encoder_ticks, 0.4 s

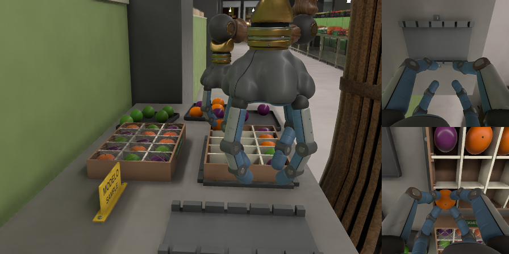R joints -2 -1 -21 98 0 -97 0, 492 -56 896, -1 0 -100, 92 40 0, 36, tips 0 -28 178, 28 0 178, 0 28 178, -27 -1 178. L joints 66 72 -116 81 74 -63 47, 640 504 979, 0 0 -100, -92 -40 0, 55, tips 0 37 179, 37 0 179, 0 -37 178, -37 0 179. Torso joints 638. Camera 892 965 1195, -27 -92 -28, -96 28 0
2020,2036,1808,3168,2047,939,2048,36,0,-28,178,28,0,178,0,28,178,-27,-1,178,2795,2871,732,2973,2894,1329,2583,55,0,37,179,37,0,179,0,-37,178,-37,0,179,638

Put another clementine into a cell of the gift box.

2020,2034,1808,3159,2046,951,2048,36,0,-29,178,29,0,178,0,29,178,-29,-1,178,2795,2871,732,2973,2894,1330,2583,55,0,38,179,37,0,179,0,-37,178,-37,0,179,638
